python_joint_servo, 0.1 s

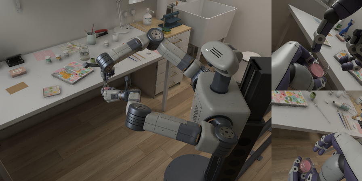R joints 121 23 -118 78 -90 105 -55, 616 -230 135, 0 -1 -100, 16 -99 1, 50, tips 15 14 125, 24 79 126, 6 79 125, -10 40 66, -21 39 60. L joints 98 -8 -115 83 16 -65 -172, 629 -237 70, 52 -79 -32, -85 -53 -5, 10, tips 17 -25 123, 17 -54 124, 6 -46 60, -10 -43 56, -22 -42 51. Torso joints 455. Base. Camera 372 809 886, 5 -79 -61, -100 -7 1
right.servo_j([2.105, 0.410, -2.062, 1.366, -1.567, 1.833, -0.965])
right.gripper.move(0.050)
right.move_thumb(0.015, 0.014, 0.125)
right.move_index(0.024, 0.079, 0.126)
right.move_middle(0.006, 0.079, 0.125)
right.move_ring(-0.010, 0.040, 0.066)
right.move_little(-0.021, 0.039, 0.060)
left.servo_j([1.711, -0.147, -2.008, 1.444, 0.271, -1.128, -3.009])
left.gripper.move(0.010)
left.move_thumb(0.017, -0.025, 0.123)
left.move_index(0.017, -0.054, 0.124)
left.move_middle(0.006, -0.046, 0.060)
left.move_ring(-0.010, -0.043, 0.056)
left.move_little(-0.022, -0.042, 0.051)
torso.move(0.455)
base.move(0.000, 0.000, 0.000)

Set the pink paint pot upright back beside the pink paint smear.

right.servo_j([2.105, 0.411, -2.061, 1.368, -1.568, 1.834, -0.965])
right.move_index(0.023, 0.080, 0.126)
right.move_little(-0.022, 0.040, 0.060)
left.servo_j([1.711, -0.145, -2.008, 1.445, 0.270, -1.126, -3.008])
left.gripper.move(0.000)
left.move_thumb(0.017, -0.053, 0.114)
left.move_index(0.020, -0.037, 0.117)
left.move_middle(0.006, -0.045, 0.064)
left.move_ring(-0.011, -0.042, 0.056)
left.move_little(-0.021, -0.041, 0.051)
